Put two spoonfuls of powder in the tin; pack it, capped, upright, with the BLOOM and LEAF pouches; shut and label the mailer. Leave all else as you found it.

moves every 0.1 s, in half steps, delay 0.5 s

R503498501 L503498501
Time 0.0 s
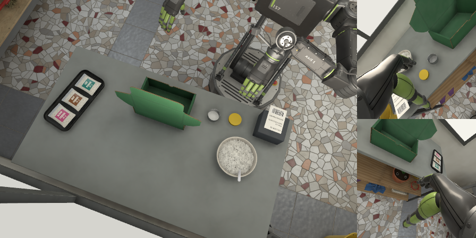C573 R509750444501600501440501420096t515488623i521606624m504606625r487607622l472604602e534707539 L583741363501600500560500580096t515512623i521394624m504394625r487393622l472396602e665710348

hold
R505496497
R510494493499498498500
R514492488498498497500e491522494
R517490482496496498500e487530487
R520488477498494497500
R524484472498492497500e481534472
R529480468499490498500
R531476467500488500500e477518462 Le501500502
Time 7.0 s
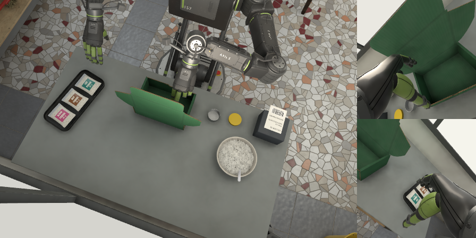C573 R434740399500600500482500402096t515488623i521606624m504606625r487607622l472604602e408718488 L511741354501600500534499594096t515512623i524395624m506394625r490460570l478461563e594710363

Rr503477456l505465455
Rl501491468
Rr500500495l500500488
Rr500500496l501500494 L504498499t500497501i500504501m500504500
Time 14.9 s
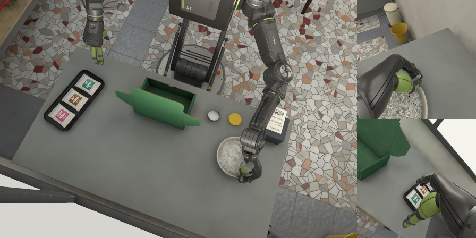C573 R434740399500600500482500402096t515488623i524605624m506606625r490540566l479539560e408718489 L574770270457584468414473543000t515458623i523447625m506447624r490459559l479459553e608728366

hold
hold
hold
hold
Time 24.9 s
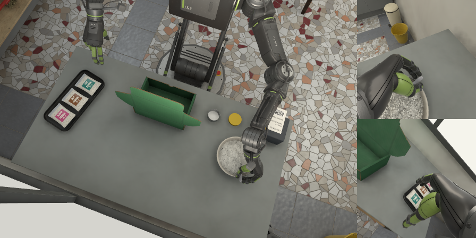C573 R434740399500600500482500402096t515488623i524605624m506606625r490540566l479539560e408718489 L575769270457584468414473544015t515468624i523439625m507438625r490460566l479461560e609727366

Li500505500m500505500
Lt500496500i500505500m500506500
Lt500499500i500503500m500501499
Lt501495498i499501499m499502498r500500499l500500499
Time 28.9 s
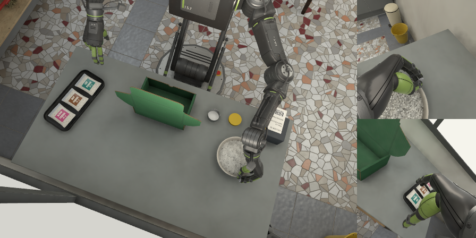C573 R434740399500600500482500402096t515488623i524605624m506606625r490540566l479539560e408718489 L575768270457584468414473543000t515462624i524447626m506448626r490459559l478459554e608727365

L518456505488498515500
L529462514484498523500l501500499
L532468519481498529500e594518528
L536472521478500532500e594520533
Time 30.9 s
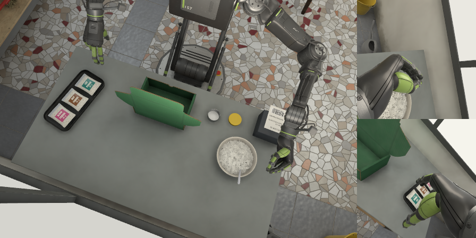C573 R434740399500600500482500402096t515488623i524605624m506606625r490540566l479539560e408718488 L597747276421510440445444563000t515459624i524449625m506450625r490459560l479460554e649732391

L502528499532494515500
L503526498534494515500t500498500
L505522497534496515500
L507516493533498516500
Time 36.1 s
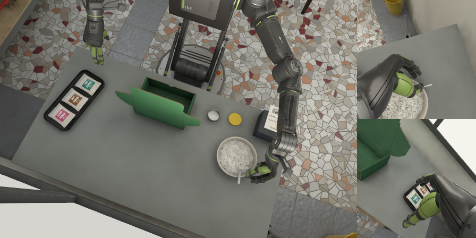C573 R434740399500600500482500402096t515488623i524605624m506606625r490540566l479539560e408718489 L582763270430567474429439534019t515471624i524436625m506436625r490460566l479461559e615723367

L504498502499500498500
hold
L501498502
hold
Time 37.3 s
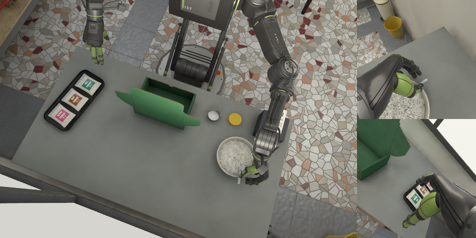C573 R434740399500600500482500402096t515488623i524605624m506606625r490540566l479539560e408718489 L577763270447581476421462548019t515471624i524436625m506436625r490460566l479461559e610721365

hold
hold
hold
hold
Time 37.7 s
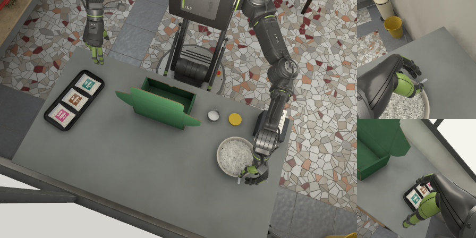C573 R434740399500600500482500402096t515488623i524605624m506606625r490540566l479539560e408718489 L576763270447581476421462548019t515471624i524436625m506436625r490460566l479461559e610721365

hold
hold
hold
hold
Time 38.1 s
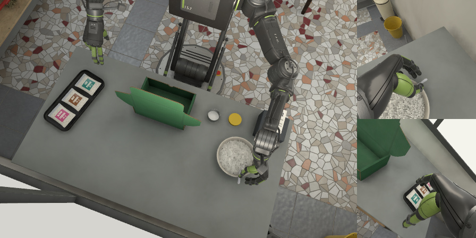C573 R434740399500600500482500402096t515488623i524605624m506606625r490540566l479539560e408718489 L576763270447581476421462548019t515471624i524436625m506436625r490460566l479461559e610721365

hold
hold
hold
hold
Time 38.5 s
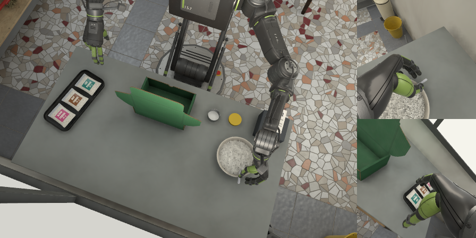C573 R434740399500600500482500402096t515488623i524605624m506606625r490540566l479539560e408718489 L577763270447581476421462548019t515471624i524436625m506436625r490460566l479461559e610721365

hold
hold
hold
hold
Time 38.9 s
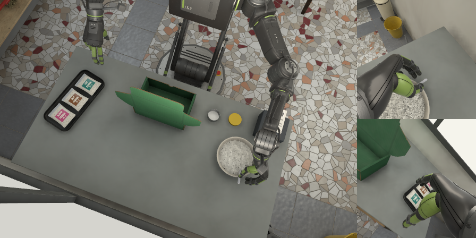C573 R434740399500600500482500402096t515488623i524605624m506606625r490540566l479539560e408718489 L577763270447581476421462548019t515471624i524436625m506436625r490460566l479461559e610721365

hold
hold
hold
hold
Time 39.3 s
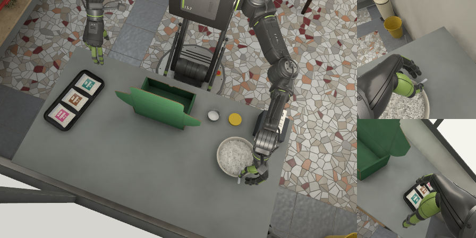C573 R434740399500600500482500402096t515488623i524605624m506606625r490540566l479539560e408718489 L577763270447581476421462548019t515471624i524436625m506436625r490460566l479461559e610721365

hold
L494512499t500499500i500501500m500501500
L488524496t500496499m500502499
L486526497t500499500i500499500m500501500
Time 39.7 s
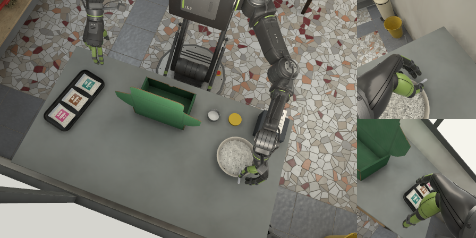C573 R434740399500600500482500402096t515488623i524605624m506606625r490540566l479539560e408718489 L577763270447581476421462548019t515471624i524436625m506436625r490460566l479461559e610721365

L487518499498498501500t500496499i500501500m500502499r500500499
L494510499t500494498i499502499m500503499r500500497l500500497
Ll501500497
Lt500503501i500500501m500499501r500500501l500500501
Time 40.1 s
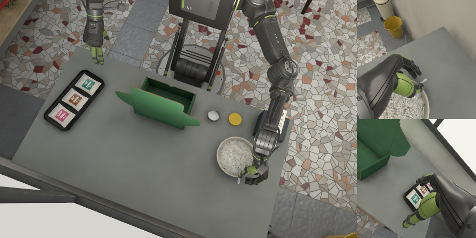C573 R434740399500600500482500402096t515488623i524605624m506606625r490540566l479539560e408718489 L576764269447581476421462548019t515470624i524436625m506436625r490460566l479461559e609721365

Lt499502502i501501501m500503501
Li501502501
Lt500497501i500505500m500505500
Lt500495500i500505500m500505500
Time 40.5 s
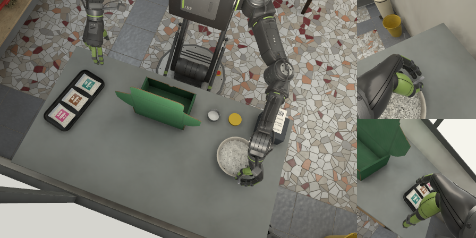C573 R434740399500600500482500402096t515488623i524605624m506606625r490540566l479539560e408718489 L573768268447581476420462547013t515466623i524437625m506438624r490460565l479461559e607723365

Lt500494500i500506500m500505500
Lt500494500i500506500m500505500
Lt500495500i500506500m500504500
Lt500497499i499501499m500502499
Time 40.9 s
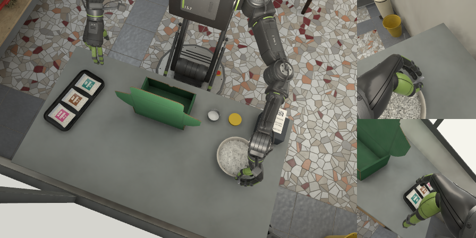C573 R434740399500600500482500402096t515488623i524605624m506606625r490540566l479539560e408718489 L574768268447581475420462547011t515466624i524439626m506442625r490460566l478461559e607723365

Lt501492496i499502498m500503497r500500498l501500498
Lr500500497
Lt501490497i499505499m500505498l501499497
Lr500500497
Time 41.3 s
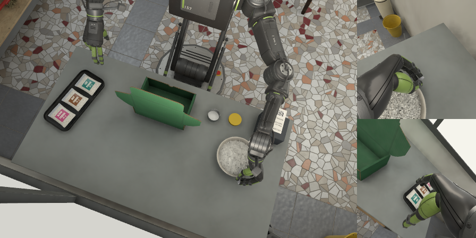C573 R434740399500600500482500402096t515488623i524605624m506606625r490540566l479539560e408718489 L573768268447581475420462547001t515462625i524445626m506446626r490460566l478461559e607723365

Lm499506499r500500497l500500498
Ll500500498
Lr500500497l500500498
hold
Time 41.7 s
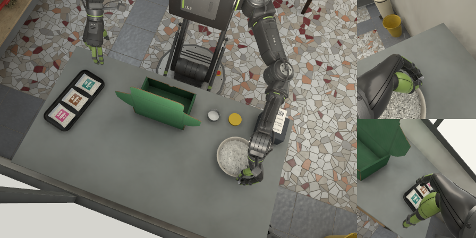C573 R434740399500600500482500402096t515488623i524605624m506606625r490540566l479539560e408718489 L574768268447581475420462547000t515461624i524446625m506446625r490460564l479461558e607723365

Lr500499498l500499498
hold
L501496502
Lm500505497r500499499l500499499
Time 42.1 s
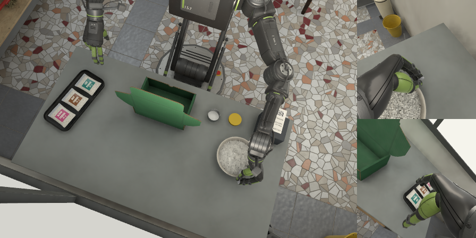C573 R434740399500600500482500402096t515488623i524605624m506606625r490540566l479539560e408718489 L573768268447581475420462547000t515461625i524447626m506447626r490460561l479460555e607723365

hold
hold
hold
hold
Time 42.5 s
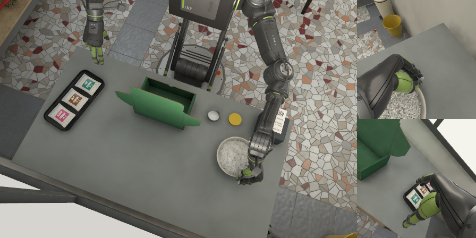C573 R434740399500600500482500402096t515488623i524605624m506606625r490540566l479539560e408718489 L574768268447581476420462547000t515461625i524447626m506447626r490459559l478459553e607723365

hold
hold
hold
hold
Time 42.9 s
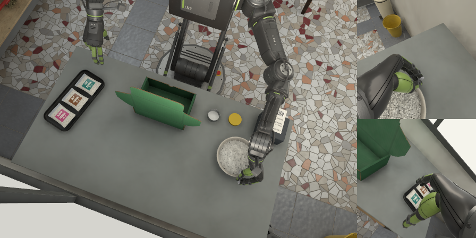C573 R434740399500600500482500402096t515488623i524605624m506606625r490540566l479539560e408718489 L574768268447581476420462547000t515461625i524447626m506447626r490458558l478458552e607723365

hold
hold
hold
hold
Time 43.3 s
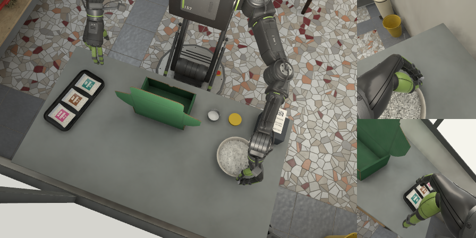C573 R434740399500600500482500402096t515488623i524605624m506606625r490540566l479539560e408718489 L573768268447581475421462547000t515461625i524447626m506447626r490458558l478458552e607723365

Li500503499r500499499
hold
hold
hold
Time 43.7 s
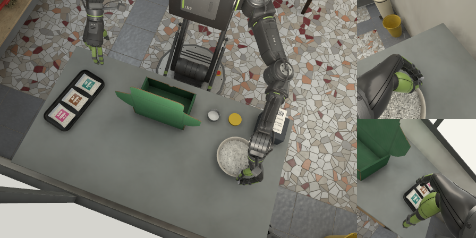C573 R434740399500600500482500402096t515488623i524605624m506606625r490540566l479539560e408718489 L573768268447581475421462547000t515461625i524447626m506447626r490458558l478458552e607723365

hold
hold
hold
hold
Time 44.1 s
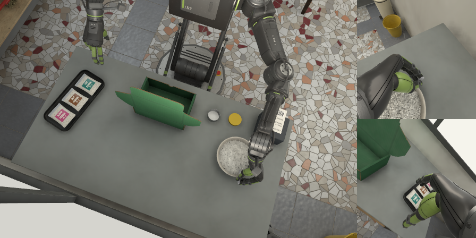C573 R434740399500600500482500402096t515488623i524605624m506606625r490540566l479539560e408718489 L574768268447581475420462547000t515461625i524447626m506447626r490458557l478458552e607723365

hold
hold
hold
hold
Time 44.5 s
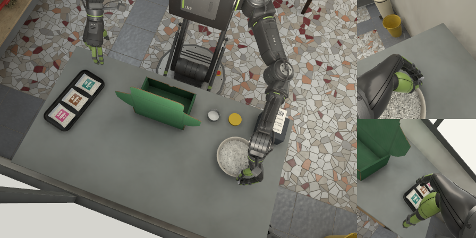C573 R434740399500600500482500402096t515488623i524605624m506606625r490540566l479539560e408718489 L574768268447581475420462547000t515461625i524447626m506447626r490458557l478458552e607723365

hold
hold
hold
hold
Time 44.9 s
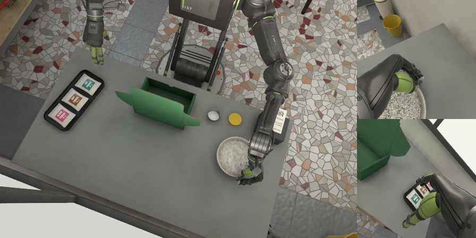C573 R434740399500600500482500402096t515488623i524605624m506606625r490540566l479539560e408718489 L574768268447581475420462547000t515461625i524447626m506447626r490458557l478458552e607723365

hold
hold
hold
hold
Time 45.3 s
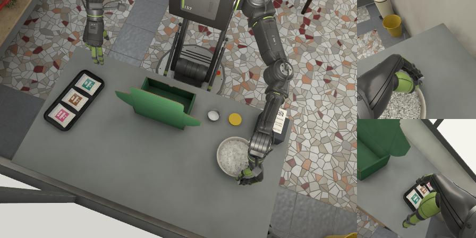C573 R434740399500600500482500402096t515488623i524605624m506606625r490540566l479539560e408718489 L574768268447581475420462547000t515461625i524447626m506447626r490458557l478458552e607723365

hold
hold
hold
hold
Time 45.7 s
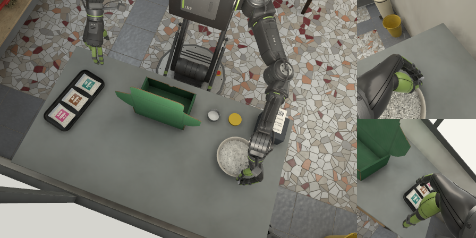C573 R434740399500600500482500402096t515488623i524605624m506606625r490540566l479539560e408718489 L574768268447581475420462547000t515461625i524447626m506447626r490458557l478458552e607723365

hold
hold
hold
hold
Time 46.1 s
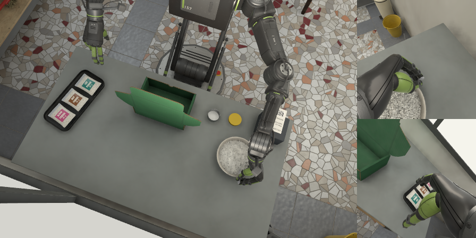C573 R434740399500600500482500402096t515488623i524605624m506606625r490540566l479539560e408718489 L574768268447581475420462547000t515461625i524447626m506447626r490458557l478458552e607723365

hold
hold
hold
hold
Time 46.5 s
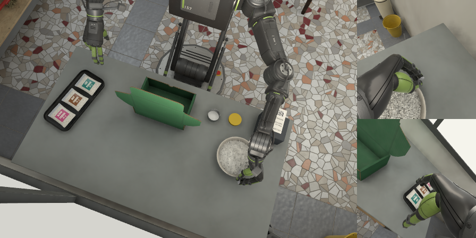C573 R434740399500600500482500402096t515488623i524605624m506606625r490540566l479539560e408718489 L574768268447581475420462547000t515461625i524447626m506447626r490458557l478458552e607723365

hold
hold
hold
L499494496t502488496i499504498m499507497
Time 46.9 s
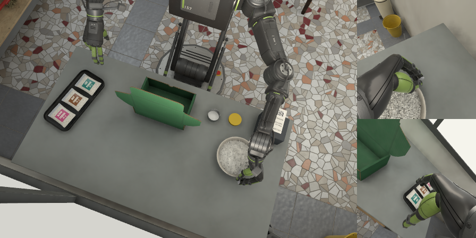C573 R434740399500600500482500402096t515488623i524605624m506606625r490540566l479539560e408718489 L574768268447581475420462547000t515461625i524447626m506447626r490458557l478458552e607723365

L498488489l500500499
L495482486t502487496r499499499
L497476488
L497470492
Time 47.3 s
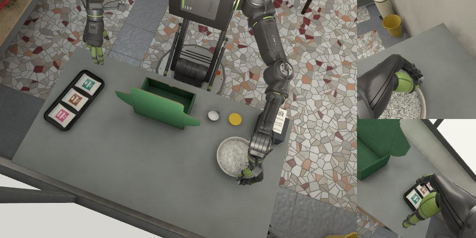C573 R434740399500600500482500402096t515488623i524605624m506606625r490540566l479539560e408718489 L574768268447581475420462547000t515461625i524447626m506447626r490458557l478458552e607723365

L499462496
L510462501496500505500
L518462505491498511500e553490510
L528466513485496520500e584506518
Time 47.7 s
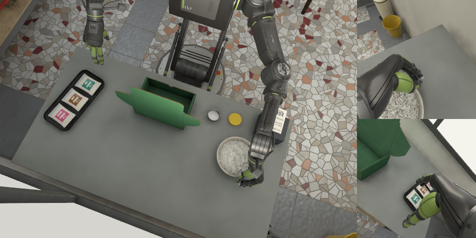C573 R434740399500600500482500402096t515488623i524605624m506606625r490540566l479539560e408718489 L573766266447581476421462547000t515461625i524447625m506447626r490457557l478458551e603722364

L531468518479494526500e598518528
L535470520477494527500e596518534
L535476523477494527500
L535472523479494529500
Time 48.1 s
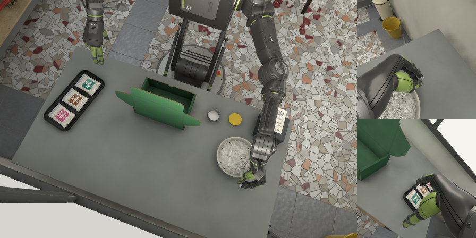C573 R434740399500600500482500402096t515488623i524605624m506606625r490540566l479539560e408718489 L573759265446580475421462548000t515461625i524446625m506447626r489457556l478458551e601718363

L536478524479496529500
L537480526479496529500
L537484526477494527500
L537486526477494527500
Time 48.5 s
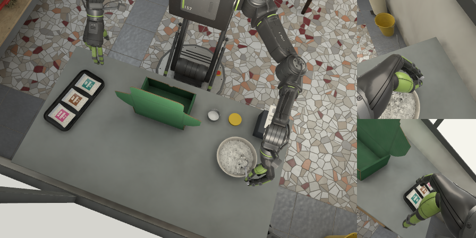C573 R434740399500600500482500402096t515488623i524605624m506606625r490540566l479539560e408718489 L578753267435566462426456551000t515460625i524446626m506447626r489457556l478458551e620721369

L535488527477496527500t501488496m500508496r500500499
L535490527477496527500
L532492526479494526500
L521496517488496518500
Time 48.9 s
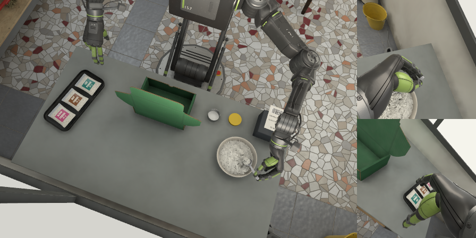C573 R434740399500600500482500402096t515488623i524605624m506606625r490540566l479539560e408718489 L585747271425544451434449555000t515460625i524446626m506447626r489457556l478458551e636724378

L507496507
hold
hold
hold
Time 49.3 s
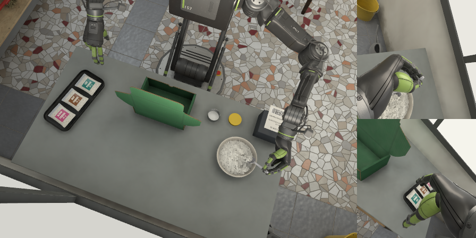C573 R434740399500600500482500402096t515488623i524605624m506606625r490540566l479539560e408718488 L593744276421519442442447561000t515460625i524446626m507447626r490457556l478458551e648726389

hold
hold
hold
hold
